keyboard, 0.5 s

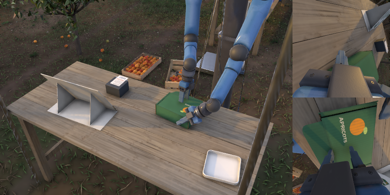R 197 1019 1300, -12 98 -16, -61 -20 -76, 52. L 153 1051 1119, -75 65 12, -31 -51 80, 0. Base. Camera 1120, -2 61 79, 100 3 0

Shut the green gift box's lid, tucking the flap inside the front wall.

R> d2 f13 w2 i3 l2
